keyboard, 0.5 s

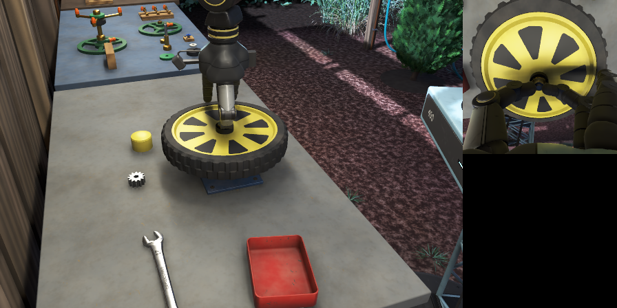R -16 430 801, 0 100 0, -11 0 99, 10, tips 0 -19 158, 30 112 167, 0 14 160, -30 112 166. Camera 563, 0 54 84, 100 0 0

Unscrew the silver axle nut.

> a2 f1 s1 q51 x10 index 0 -8 4 ring 0 -12 7
